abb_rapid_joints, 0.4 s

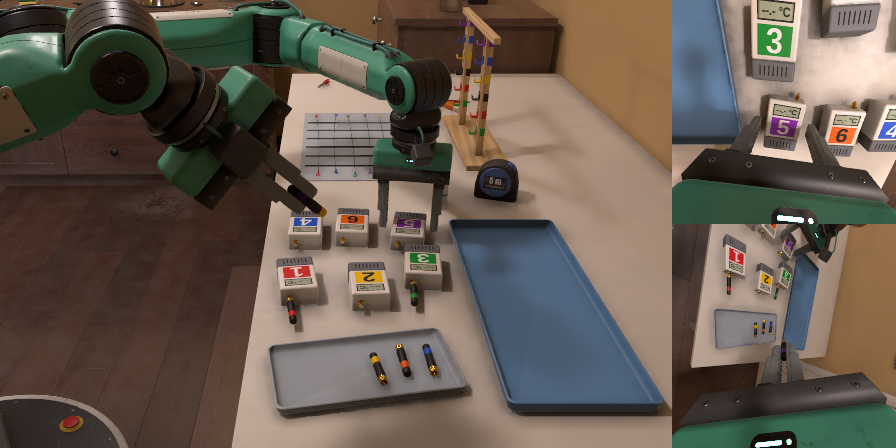R joints 90 -14 -70 57 -90 63 -105, 613 344 236, 8 70 -71, 8 70 71, 8. L joints 120 96 -121 97 87 -90 136, 424 662 34, -1 0 -100, -71 -70 1, 66. Torso joints 513. Camera 1109 35 506, -72 52 -46, 58 81 0
T_ROB_R: MoveAbsJ [90.3,-14.4,-69.9,56.9,-89.9,62.9,-104.8], vmax, fine, tool0;
T_ROB_R: g_MoveTo 8.0;
T_ROB_L: MoveAbsJ [120.3,96.2,-121.1,96.9,86.7,-89.8,136.1], vmax, fine, tool0;
T_ROB_L: g_MoveTo 65.6;
Set_torso [512.8];

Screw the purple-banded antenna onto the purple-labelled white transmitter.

T_ROB_R: g_MoveTo 0.0;
T_ROB_L: MoveAbsJ [118.7,95.9,-122.2,96.7,86.7,-87.1,136.2], vmax, fine, tool0;
